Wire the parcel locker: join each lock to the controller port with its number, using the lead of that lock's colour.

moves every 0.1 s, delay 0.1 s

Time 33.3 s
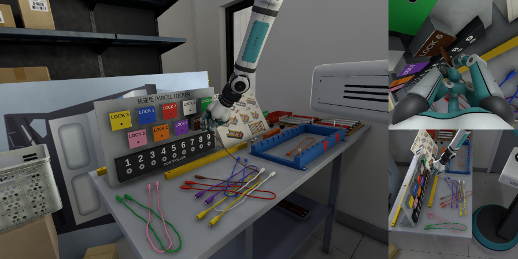C515 R507560460452578540541560431022t500515626i515495646m486481579r511486602l484495647e567425388

hold
Ri492502499l508502499
hold
Ri492503499l509502498
hold
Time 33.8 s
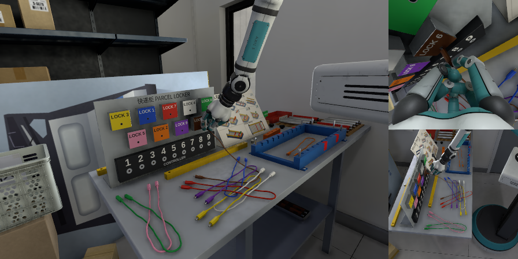C515 R507560460452578540541560431022t500515626i509497646m486481579r511486602l490497647e567425388

Ri495502499l508502497
Ri493502498l511503496
Ri490501496l512503495
Ri488500494l514502492
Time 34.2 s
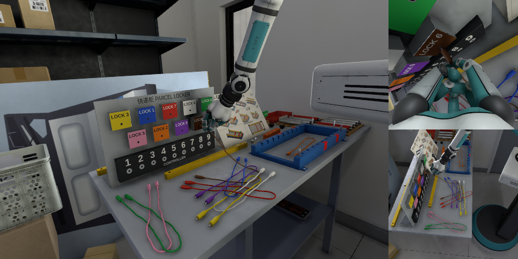C515 R508560460452578540541560431022t500516625i509499647m486481579r511486602l492498647e567425388

Ri485499492l514501491
Ri486497492l512499493
hold
hold
R500496502
